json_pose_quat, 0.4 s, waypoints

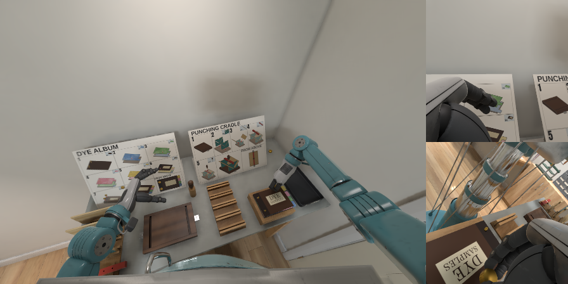R 403 -305 107, 0 -1 -100, -57 82 -1, 13, tips 16 33 124, 24 61 125, 7 60 125. L 360 191 230, 49 -60 -63, -87 -39 -31, 96, tips 15 12 123, 21 -106 124, 4 -106 125. Base. Camera 101 -3 716, 70 -2 -72, -3 -100 0
{"right": {"position": [0.403, -0.305, 0.107], "rotation": [0.001, -0.301, 0.954, -0.004], "gripper": 0.013, "thumb": [0.016, 0.033, 0.124], "index": [0.024, 0.061, 0.125], "middle": [0.007, 0.060, 0.125]}, "left": {"position": [0.360, 0.191, 0.230], "rotation": [0.101, 0.723, -0.541, 0.418], "gripper": 0.096, "thumb": [0.015, 0.012, 0.123], "index": [0.021, -0.106, 0.124], "middle": [0.004, -0.106, 0.125]}, "base": [0.000, 0.000, 0.000]}

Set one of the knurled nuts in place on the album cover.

{"right": {"position": [0.378, -0.236, 0.107], "rotation": [-0.001, -0.593, 0.805, -0.001], "gripper": 0.000, "thumb": [0.016, 0.044, 0.121], "index": [0.023, 0.056, 0.123], "middle": [0.006, 0.055, 0.123]}}
